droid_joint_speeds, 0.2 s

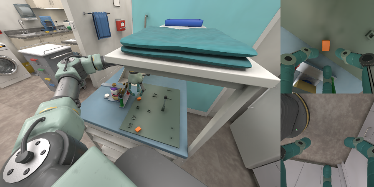R joints 84 103 -78 139 -122 115 -90, 233 -440 57, 0 0 -100, -3 -100 0, 70, tips 0 -43 147, 38 22 147, -37 21 147. L joints 97 60 -91 99 -116 109 -90, 486 339 76, 1 -11 -99, -7 -99 11, 36, tips 0 26 147, 23 -13 146, -22 -13 147. Torso joints 308. Base. Head 34 40. Camera 94 48 482, 63 43 -65, 56 -83 0

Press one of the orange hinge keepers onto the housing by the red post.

[0.00, 0.01, 0.00, 0.01, 0.00, 0.00, 0.01, 0.50, 0.000, 0.000, 0.000, 0.000, 0.000, 0.000, 0.000, 0.000, 0.000, -0.06, -0.08, -0.12, 0.07, -0.19, -0.02, 0.05, 0.75, 0.000, 0.000, 0.000, 0.000, 0.000, 0.000, 0.000, 0.000, 0.000, 0.000, 0.000, 0.000, 0.00, 0.00, 0.00]
